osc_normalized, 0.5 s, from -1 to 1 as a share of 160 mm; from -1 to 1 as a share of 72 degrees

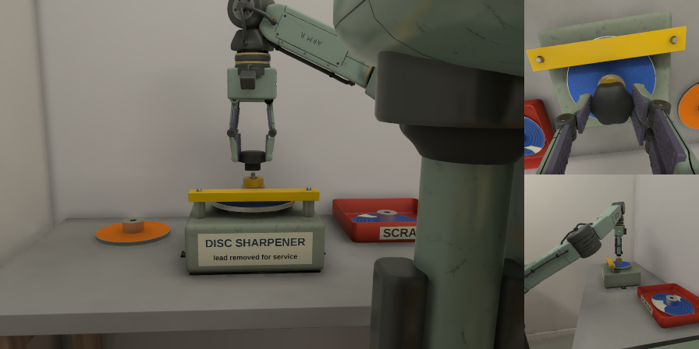R 710 250 198, 0 0 -100, 10 100 0, 46. Camera -129 240 304, 98 -1 -18, -1 -100 0

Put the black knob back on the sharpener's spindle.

[-0.002, -0.005, 0.004, 0.000, 0.000, 0.503, 0.36]
